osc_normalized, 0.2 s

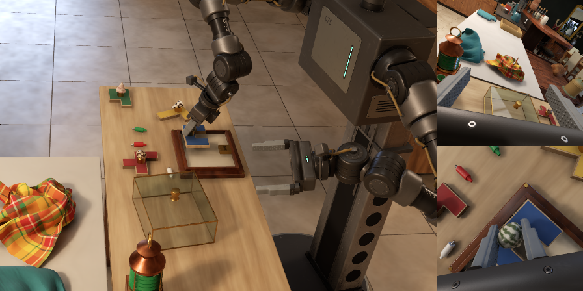R 485 -129 75, 28 -29 -91, -71 -70 0, 31. L 503 354 299, 93 -33 -18, -28 -92 27, 110. Base. Camera 1106 1372 1175, -36 -74 -58, -93 35 13

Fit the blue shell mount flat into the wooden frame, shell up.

[-0.002, -0.003, -0.033, 0.005, -0.002, -0.002, 1.00, 0.000, 0.000, 0.000, 0.000, 0.000, 0.000, -1.00, 0.000, 0.000, 0.000]
